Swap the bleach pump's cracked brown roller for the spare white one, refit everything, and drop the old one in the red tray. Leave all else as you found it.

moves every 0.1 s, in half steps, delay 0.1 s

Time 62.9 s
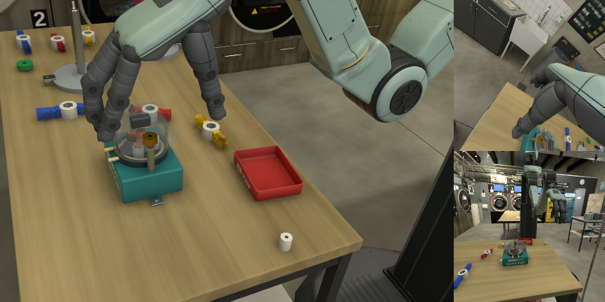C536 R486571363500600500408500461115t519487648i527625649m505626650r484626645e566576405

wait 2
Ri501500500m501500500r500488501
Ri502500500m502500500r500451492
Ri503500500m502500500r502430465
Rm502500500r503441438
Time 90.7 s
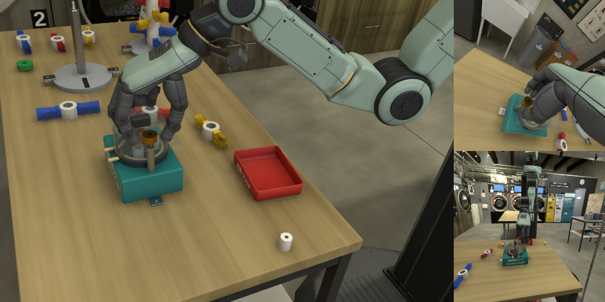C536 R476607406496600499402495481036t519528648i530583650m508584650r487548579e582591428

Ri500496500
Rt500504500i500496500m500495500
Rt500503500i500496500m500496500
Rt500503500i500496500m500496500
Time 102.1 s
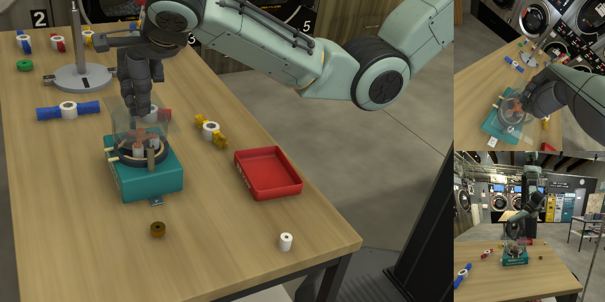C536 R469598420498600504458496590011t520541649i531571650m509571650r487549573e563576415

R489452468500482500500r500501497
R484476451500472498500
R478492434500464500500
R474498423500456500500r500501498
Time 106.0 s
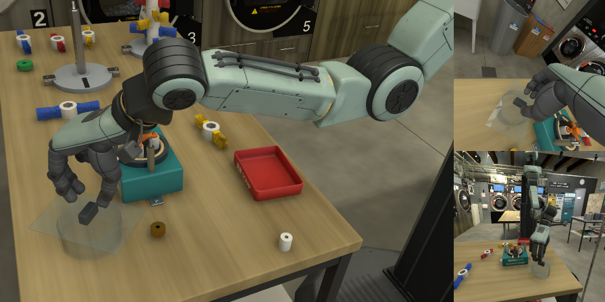C536 R456617381495600501405495531029t519532649i530580650m508580650r487549580e566577408

R529440588500518498500
R530442592500520498500
R530454590502520498500
R531476588502520498500
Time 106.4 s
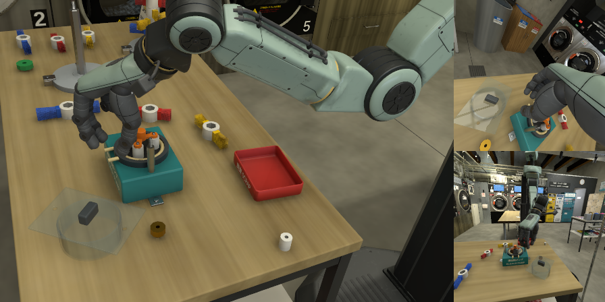C536 R462603399496600501410496544029t519532649i530580650m508580650r487549580e569581414

R528500581502518498500
R523522569500514498500
R516540549500510498500
R510552528502506500500
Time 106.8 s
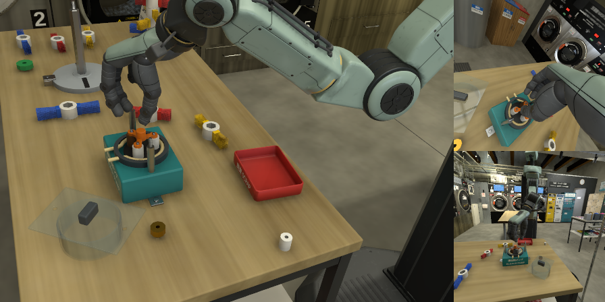C536 R468602416496600502416496555029t519532649i530580650m508580650r487549580e573585421

R504552513502504500500
R501540504
R500524500
R500512500
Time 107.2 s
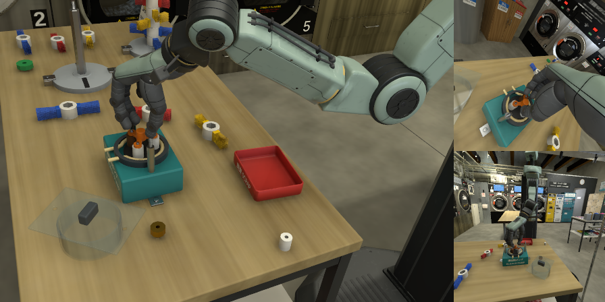C536 R469613420497600503418496558029t519532649i530580650m508580650r487549580e577587423

hold
hold
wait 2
Rt500504500i500496500m500497500
Rt500506500i500494500m500495500
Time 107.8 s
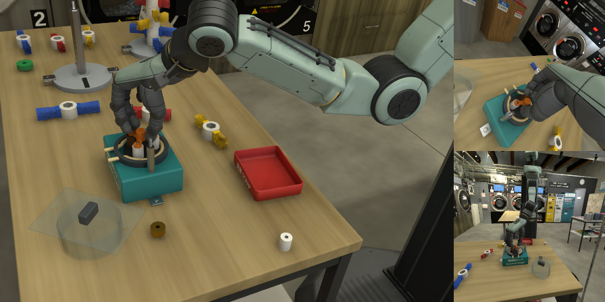C536 R469614420496600503418496558028t519532649i530580650m508580650r487549580e577588423

Rt500506500i500494500
Rt500505500i500494500m500495500
Rt500505500i500494500m500495500
Rt500505500i500494500m500495500
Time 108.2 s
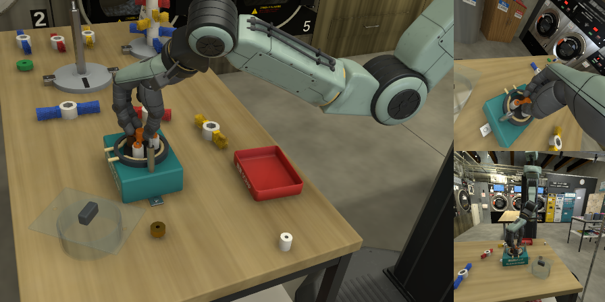C536 R469614420496600503418496558015t519539649i530572650m508574650r487549580e577588423

Rt500500499i500494499m500495500
Ri500498499m500498500
Rt501507498i500497499m500499499r500500499
Rt501512498i499497499m500499499r500500497
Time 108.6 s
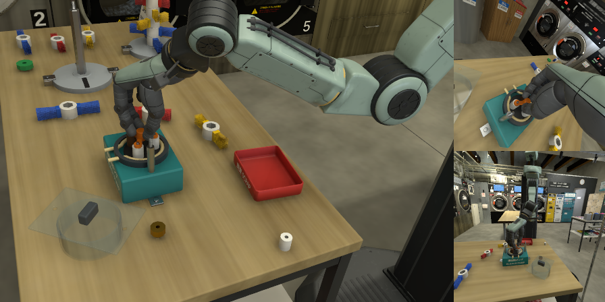C536 R469614420496600503418496558011t519538649i531568650m508570650r487549580e577588423

Rt501514497i499495499m499497498r500500496
Ri499495498m499496498
R500494500m500495498r500500497
R500482502r500500497
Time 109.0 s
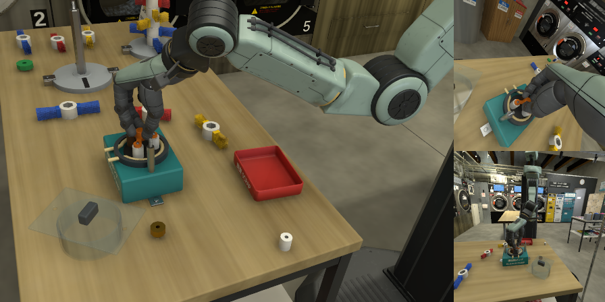C536 R469614420496600503418496558008t519542649i531568650m508570650r487549576e577588423

R504470503r500500497
R515460504500502500500r500501497
R533466509500504500500r500501497
R552482514500506500500
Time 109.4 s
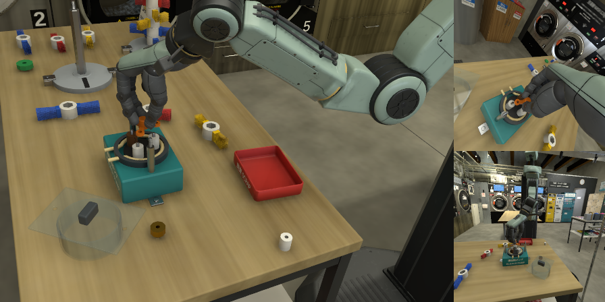C536 R472607421496600503419495558008t519542649i531568650m508571650r487549572e577587423

R564498516500508498500r500501497
R562504516500508498500
R550512514500506500500
R539526510500506500500r500501498
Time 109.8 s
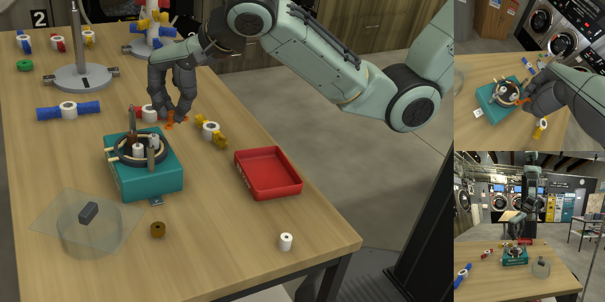C536 R485607425496600503422495563008t519542649i531568650m508571650r487551569e585592424

R535544510500506498500
R541566513500506498500
R543576513
R537572510500504500500
